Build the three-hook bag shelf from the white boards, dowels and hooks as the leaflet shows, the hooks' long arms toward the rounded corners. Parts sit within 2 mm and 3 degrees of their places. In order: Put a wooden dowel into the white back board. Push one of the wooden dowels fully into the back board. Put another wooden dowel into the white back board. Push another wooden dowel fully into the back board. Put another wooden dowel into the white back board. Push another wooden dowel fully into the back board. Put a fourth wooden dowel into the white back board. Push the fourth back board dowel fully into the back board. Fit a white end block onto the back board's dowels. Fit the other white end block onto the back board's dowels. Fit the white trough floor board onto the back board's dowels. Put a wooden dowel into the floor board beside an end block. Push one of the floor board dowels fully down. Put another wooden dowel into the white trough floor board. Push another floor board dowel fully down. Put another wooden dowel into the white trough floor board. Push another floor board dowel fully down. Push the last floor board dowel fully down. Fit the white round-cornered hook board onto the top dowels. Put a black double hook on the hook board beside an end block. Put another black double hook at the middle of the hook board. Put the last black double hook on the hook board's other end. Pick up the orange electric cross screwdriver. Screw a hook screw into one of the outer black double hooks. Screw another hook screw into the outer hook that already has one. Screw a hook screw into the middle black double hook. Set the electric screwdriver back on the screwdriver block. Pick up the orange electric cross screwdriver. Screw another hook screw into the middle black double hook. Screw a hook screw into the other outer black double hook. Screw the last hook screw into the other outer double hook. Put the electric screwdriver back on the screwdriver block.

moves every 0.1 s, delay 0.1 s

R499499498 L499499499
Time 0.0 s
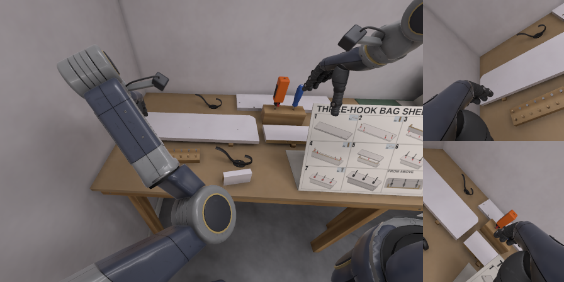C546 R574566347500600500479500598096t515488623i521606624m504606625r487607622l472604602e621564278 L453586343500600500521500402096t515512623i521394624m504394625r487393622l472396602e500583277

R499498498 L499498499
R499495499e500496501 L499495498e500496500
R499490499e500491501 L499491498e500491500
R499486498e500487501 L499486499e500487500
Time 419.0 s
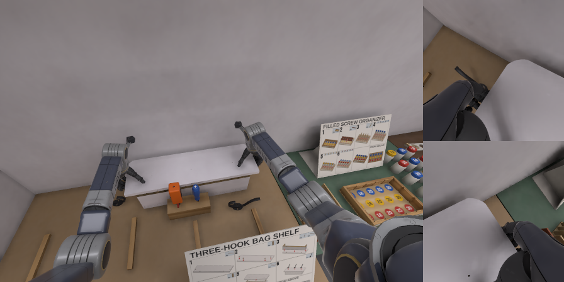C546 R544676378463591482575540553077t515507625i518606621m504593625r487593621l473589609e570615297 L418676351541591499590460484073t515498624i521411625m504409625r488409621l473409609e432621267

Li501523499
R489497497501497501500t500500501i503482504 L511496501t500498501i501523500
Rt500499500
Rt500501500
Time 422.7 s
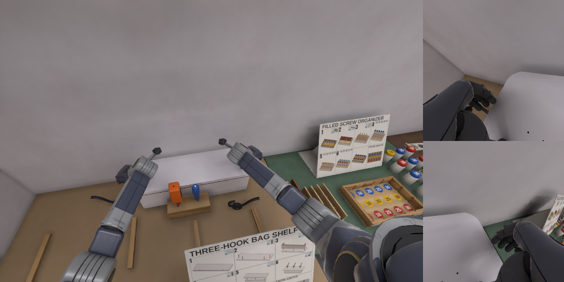C546 R546674380504599511567489574067t517508625i521590625m504590625r487591621l473591609e571622290 L418674353492599508591511460062t513487624i521411625m504409625r488409621l473409608e435628260

R500521497500500498500t496491499 L500522497t501509500
R500524497t496490499 L500525497t501511500
R500527497t495489499 L500529497t501512500
R500529497t495488500 L501531497t502514500
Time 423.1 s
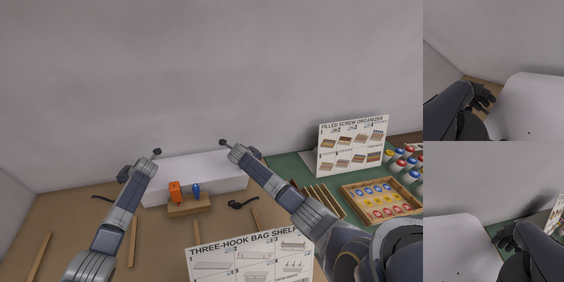C545 R546676382503599511567489574068t516508624i521590625m504590625r487591621l473591609e571622292 L418676355492599509591511460064t513489624i521409625m504409625r488409621l473409609e435628262

R500530497t495487500 L501532497t502515500
Rt495486500 Lt503516500
Rt495484499 Lt503518499
Rt496483499 Lt504518499
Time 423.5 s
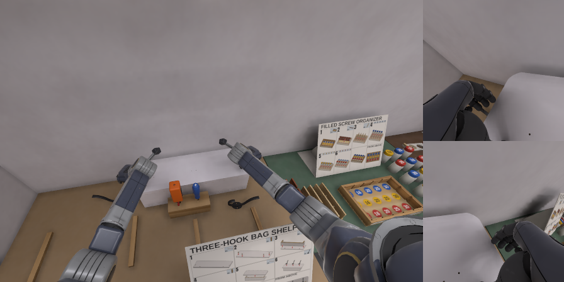C545 R546676383502599511567490574067t515509624i521590625m504590625r487591621l473591608e570621294 L418676356494599509591509460066t513490624i521409625m504409625r488409621l473409609e435627264

R501528497t496482498 L503529496t504519499
R500519496t496481498e501505495 L504519495498499504500t505519499
R500508495e504504495 L504508496t505520499
R500495494t496480497e505503493 L505497497t504522498
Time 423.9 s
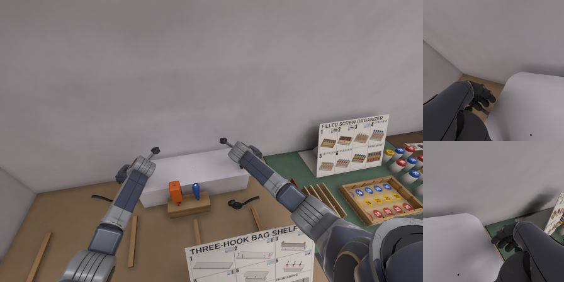C545 R546675382503599510567491574069t515506625i521590625m504590625r487591621l473591608e571621292 L418675354494600508591509460068t514492625i521409625m504409625r488409621l473409608e435627262

R502482491502498497500 L504488496t504518497
R507467482504493497500t501501500 L501485496t501505499
R512463470504489497500t503512502 Lt498490501
R514463465504488497500t503513502e520510464 Lt497486502
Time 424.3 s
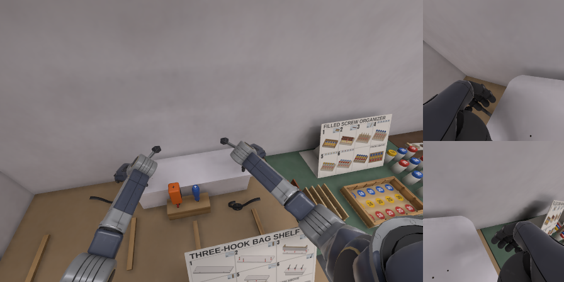C546 R548666373505599512561487578085t512490623i521590625m504590625r487591621l473591608e576623284 L419671351491599507591511460088t518512623i521409625m504409625r488409621l473409608e435628257

R514464467503487498500t502510501 L500500498t497487501
R514466469502487498500
R514466469502487498500t501502500e510507464
R514465468502486498500e510505465
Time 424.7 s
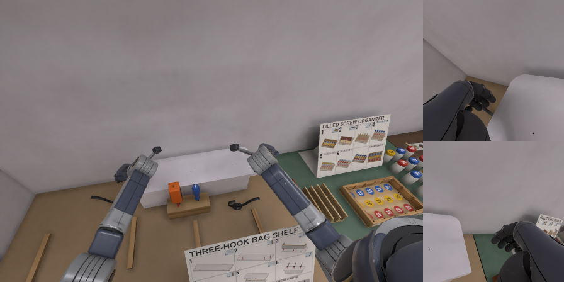C546 R555650361505598518545481587073t514502624i521590625m504590625r487591621l473591608e583628268 L419671351490599507591512460073t515498624i521409625m504409625r488409621l473409609e435628258

R514464466502486497500e509502467
R514464466502487497500e510499470
R514464467502487498500e512496473
R513468470502488499500e514494477
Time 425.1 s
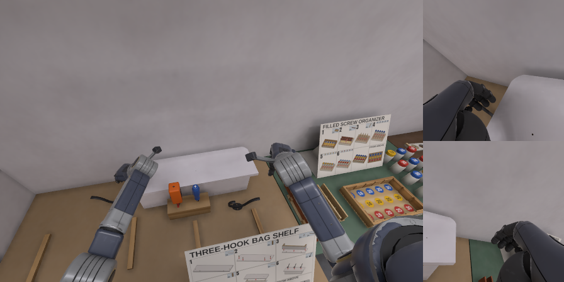C546 R561635347505597523526476594072t515503624i521590625m504590625r487591621l473592608e587630253 L419671351491599507591512460073t515497624i521409625m504409625r488409621l473409608e435628258

R511474475501490498500
R508482482501492499500
R505488489500495499500
R502494494500498500500
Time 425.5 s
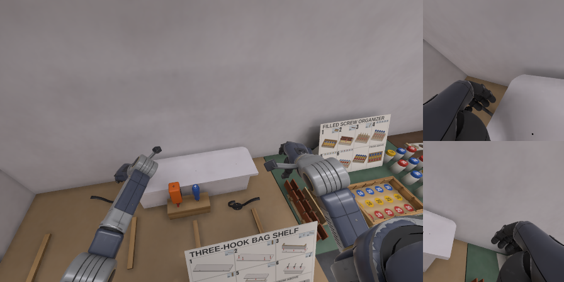C546 R565624338503596526513474596072t515503624i521590625m504590625r487591621l473592608e592627244 L418671351490599507591512460073t515497624i521409625m504409625r488409621l473409608e435628258

R500498497500499500500
hold
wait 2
Lt500501500i499498500m500506499r500501500
Lt500506500i497493500m500525491r500516497l501506502
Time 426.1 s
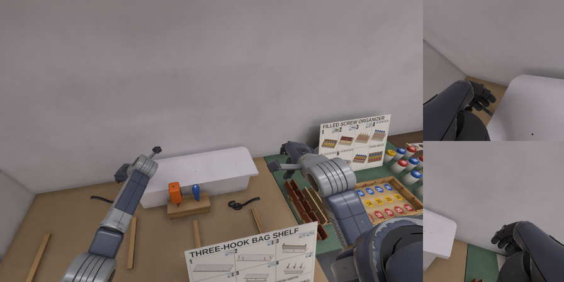C546 R565623337503597526511474596072t515503624i521590625m504590625r487591621l473592608e593626243 L419671351490599507591512460073t515497624i521409625m504409625r488409621l473409609e435628258

Lt500511500i495488499m501540473r501542479l504532499
Lt500513499i495488498m502538457r502546459l507552478
Lm501523464r502532450l505543456
Lm501508481r501510466l502519457
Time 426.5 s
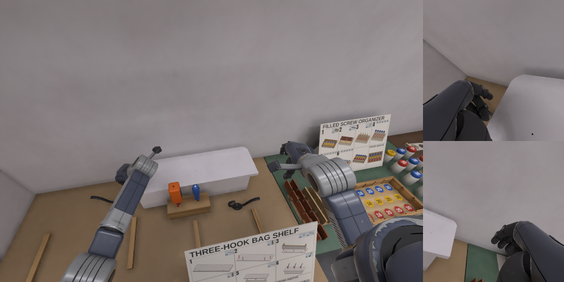C546 R565623337503597526511474596072t515503624i521590625m504590625r487591621l473592608e593626243 L419671351490599507591512460070t515508624i517398625m505449599r489449601l477442607e435628258

Lm500502493r501502485l500501474
Lt500501500m500500494r500500496l500499490
hold
Ll500499497
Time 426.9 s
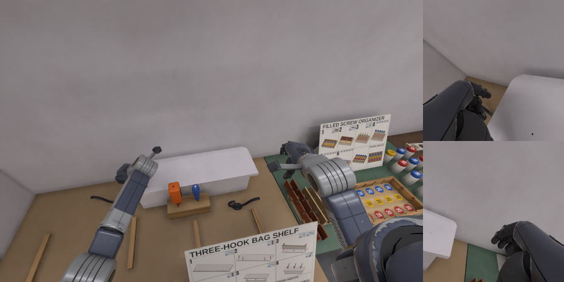C546 R565623337503597526512474596072t515503624i521590625m504590625r487591621l473592608e593626243 L419671351490599507591512460071t515512623i515395624m506457577r490460567l479461563e435628258

Ll500500498
hold
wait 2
L496494495499506500500t500496501i500505501
L492489491499513499500t500487502i500517502
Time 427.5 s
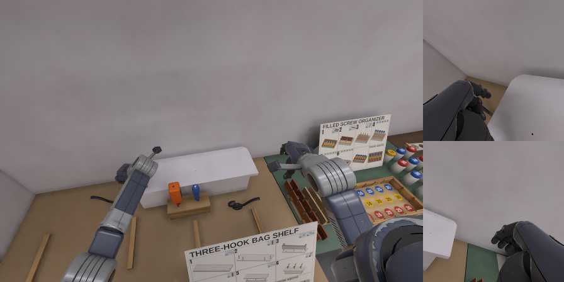C546 R565623337503597526512474596072t515503624i521590625m504590625r487591621l473592608e593626243 L419671351490599507591512460072t515512623i515395624m506456574r490460566l478461560e435628258

L490486489499517499500t500486501i500517501
L489484488498518499500t500488501i500514501
L489486489498519499500i500512500
L489488489498519499500i500513500
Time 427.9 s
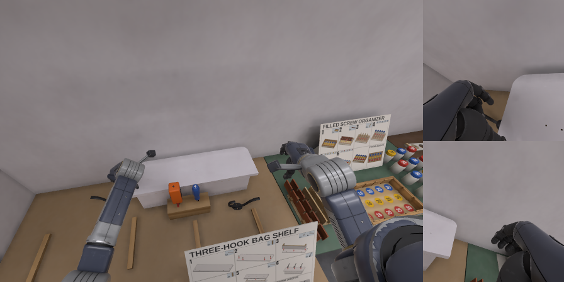C546 R565623337503597526511474596072t515503624i521590625m504590625r487591621l473592608e593626243 L415666347493600506580509440050t515499626i515413625m506456574r490460566l478461560e433631250

L488491487498519500500t500499498i500511500
L485493484498519499500t500494499i500512500
L484496483498519499500t500491500i500505500
L484498483498519499500t500490500i500506500
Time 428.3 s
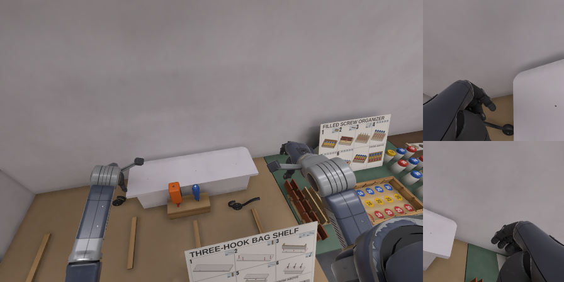C546 R565623338503597526512474596072t515503624i521590625m504590625r487591621l473592608e593626243 L410662342496600505559506420038t515494625i515426626m506456574r490460566l478461560e432633242

L484499483498519499500t500489500e493501488
L484500483498519499500t500490500
L484500484498519499500
L485499484498519499500t501492498i501510497m500500499r500500499l501499499
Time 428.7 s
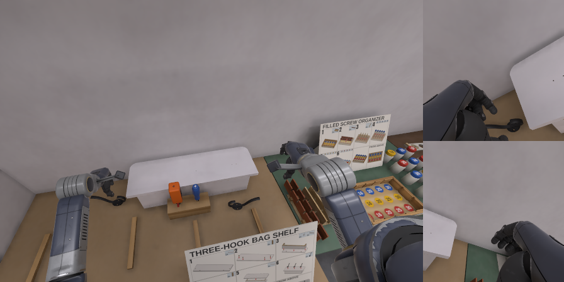C546 R565623338503597526511474596072t515503624i521590625m504590625r487591621l473592608e593626244 L403661335499600503534503406022t515482625i516432626m506457574r490460566l478461560e430634237

L487499486498517500500t500497500i499500500m501500500l501500500
L490500489499513500500t500494499i500505499
L494500493499507500500t500486497i501511497m500500497r500500497l500500498
Lt500498500i500500499m499500500r500500501l500499500
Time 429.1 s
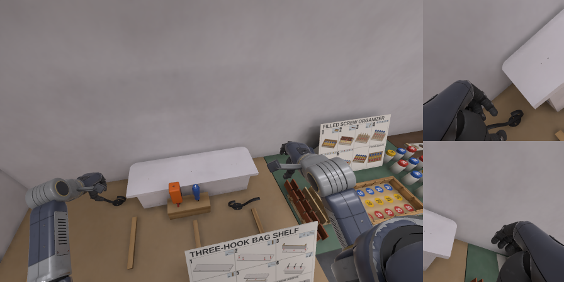C546 R565623338503597526511474596072t515503624i521590625m504590625r487591621l473592608e593626244 L398661329500600501510501400014t515475624i515435625m507457574r490460566l479461560e427633235

Lt500503501i499493501r500500501l500500501
Lm500500502
hold
hold
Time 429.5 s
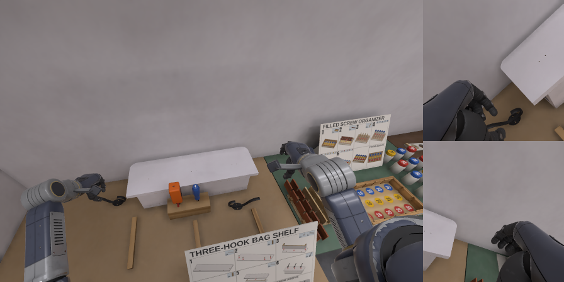C546 R565623338503597526511474596072t515503624i521590625m504590625r487591621l473592608e593626244 L397661329500600500508500400013t515473624i515434625m506457574r490460566l479461560e427633235

hold
L501500499
hold
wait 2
B504500500
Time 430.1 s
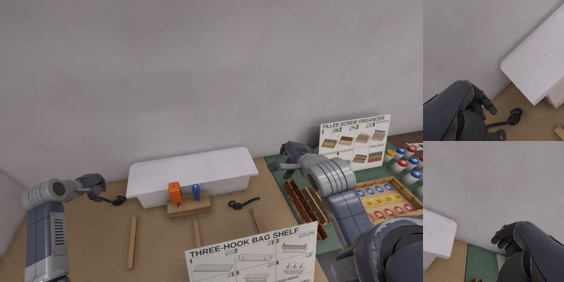C546 R565623338503597526511474596072t515503624i521590625m504590625r487591621l473592608e593626244 L397661329500600500508500400015t515475624i515432625m506457574r490460566l479461560e427633235

B514500500
B527500501
B536500501
B539501501
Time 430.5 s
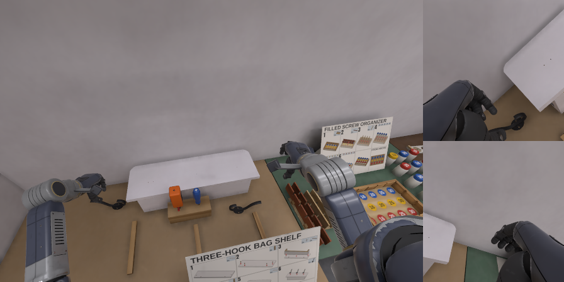C545 R565623339503596527512473596072t515503624i521590625m504590625r487591621l473592608e593627245 L397661330499600500508500400015t515475624i515432625m506457574r490460566l479461560e426633237

B534501501
B523500501
hold
hold
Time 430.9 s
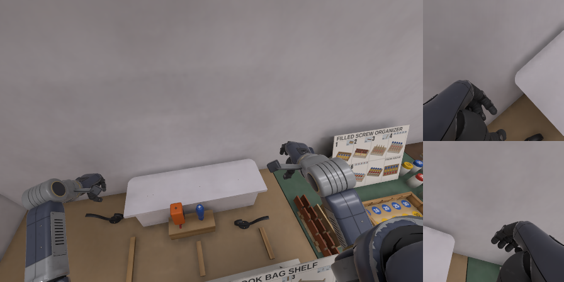C546 R566624336503597525511475596072t515503624i521590625m504590625r487591621l473592608e594626239 L398662327500600499508499400015t515475624i515432625m506457574r490460566l479461560e428633231

hold
hold
hold
hold
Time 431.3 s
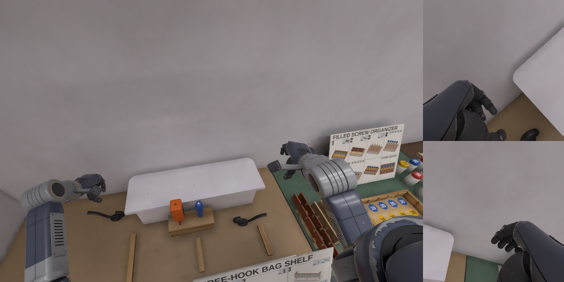C545 R565623338503596526512473596072t515503624i521590625m504590625r487591621l473592608e592627246 L397661330499600500508500400015t515475624i515432625m506457574r490460566l479461560e426634238

hold
hold
hold
hold
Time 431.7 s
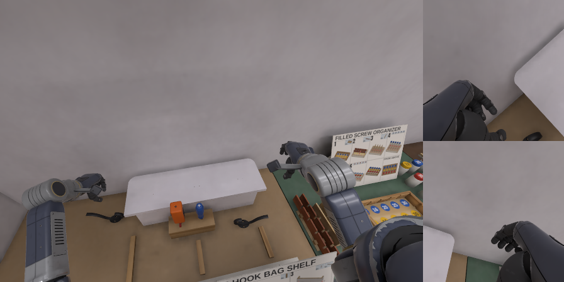C546 R565623337503597526511474596072t515503624i521590625m504590625r487591621l473592608e593626243 L397662328500600499508499400015t515475624i515432625m506457574r490460566l479461560e427633234

L501510498
L500524500
L501537500
L501544499
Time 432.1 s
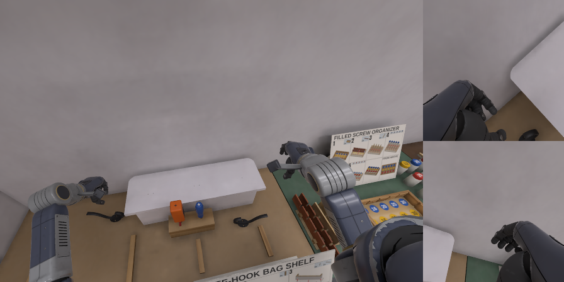C546 R565623338503597526512474596072t515503624i521590625m504590625r487591621l473592608e593626244 L397668329500600500508500400015t515475624i515432625m506457574r490460566l479461560e428634235

L501545497
L501541496501500500500
L501532496
L500521498
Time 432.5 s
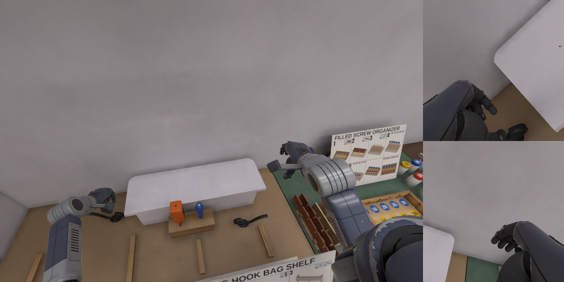C546 R565623338503597526511474596072t515503624i521590625m504590625r487591621l473592608e593626244 L398688328500600500508500400015t515475624i515432625m506457574r490460566l479461560e432635233

L500510499
R500500500
hold
hold
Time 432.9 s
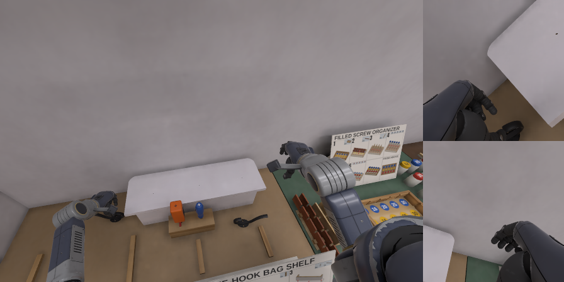C546 R565623338503597526511474596072t515503624i521590625m504590625r487591621l473592608e593626244 L398692328500600500508500400015t515475624i515432625m506457574r490460566l479461560e432635233

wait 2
L499507495
L499515493500499500500t500497500i500503500
L499517494t500492498i501506499m500500499r500500499l500500499
L499514497t500497500i500502500m500500501r501500500
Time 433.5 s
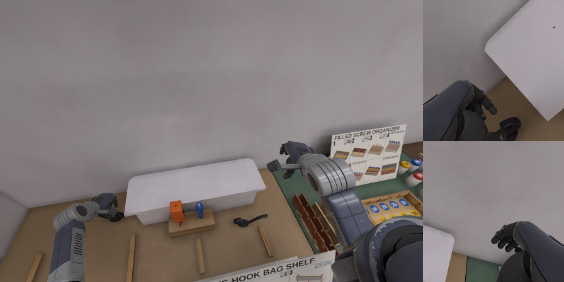C546 R565623338503597526511474596072t515503624i521590625m504590625r487591621l473592608e593626244 L398695327500600500508500400014t515474624i515433625m506457574r490460566l479461560e433635232

L500508499t501491498i501507498m500500499r500500499
Lt501484495i502515495m500500497r500500497l501499498
L500499499t500499500i500502500m500499500r499500500l501500500
Lt499507502i499495502m500500501r500500501l500500501
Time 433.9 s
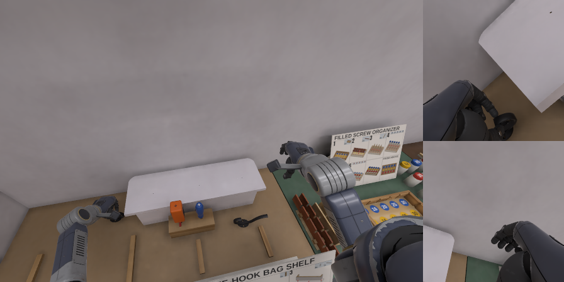C546 R565623338503597526511474596072t515503624i521590625m504590625r487591621l473592608e593626244 L397699326500600500509500400001t516465623i516440624m506457573r490460565l479461559e433635232

Lt499508502i499494502
Lm500500501l500500501
Lt500495500i500504500
hold
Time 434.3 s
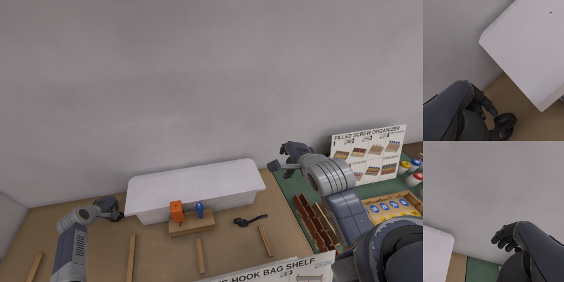C546 R565623338503597526511474596072t515503624i521590625m504590625r487591621l473592608e593626244 L397699326500600500509500400011t515472625i515435626m506456574r490460566l478461560e433635232

Lt500493500i500506500
Lt500495500i501505500
Lt500499500i500501500
Lt501494498i501506498m500500499r500500499l500500499
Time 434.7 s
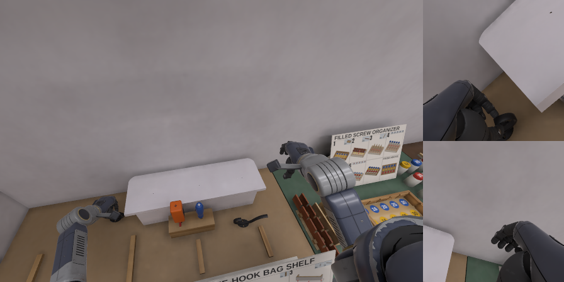C546 R565623338503597526511474596072t515503624i521590625m504590625r487591621l473592608e593626244 L397699326500600500509500400003t515466625i515440626m506456574r490460566l479461560e433635232

Lt501489496i502511496m500500497r500500497l501500497
Lt501486495i502514495
Lm500500497r500500497
Lt501486495i502514495m500500497r500500497l501500497
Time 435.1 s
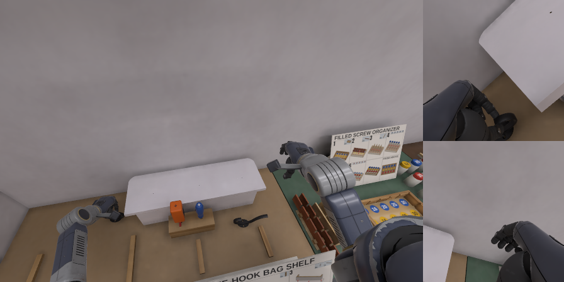C546 R565623338503597526511474596072t515503624i521590625m504590625r487591621l473592608e593626244 L397699326500600500509500400001t515465624i516441625m506456572r490460564l479461557e433635232

Lm500500497
Lm500500497r500500497
Lm500500497r500500497l500500498
hold
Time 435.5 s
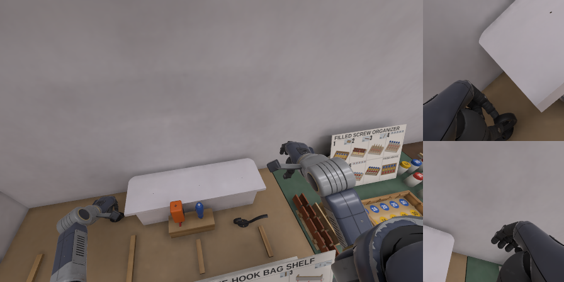C546 R565623338503597526511474596072t515503624i521590625m504590625r487591621l473592608e593626244 L397699326500600500509500400001t515464624i516441625m507456568r490460560l480461554e433635232

Lm500500497r500499498l500499498
hold
Lm500500497r499499498
hold
Lm500499498r499499499l500499499
L500494499
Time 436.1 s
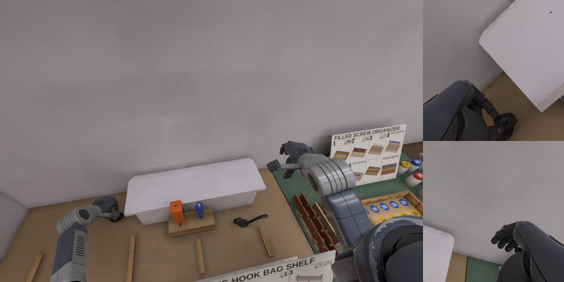C546 R565623338503597526511474596072t515503624i521590625m504590625r487591621l473592608e593626244 L397699326500600500509500400001t515464624i516441625m507456564r490459557l479460552e433635232

L500486499
L500479499500501500500t502487496r500498499l500499499
L500476499500503500500
L500471499500507500500
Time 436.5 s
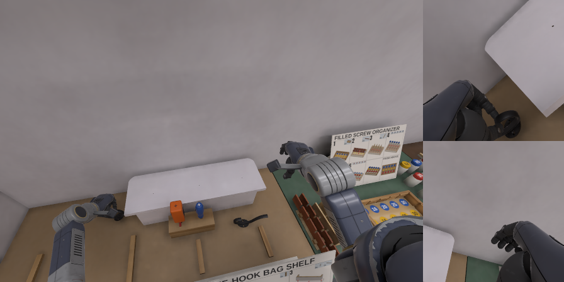C546 R565623338503597526511474596072t515503624i521590625m504590625r487591621l473592608e593626244 L397692326500600500507500400001t515464624i516441625m507455563r490458556l478459551e433636232

L500464499500513500500
L500459499500517500500
L500458499500518500500e477492507
L500459499500518499500
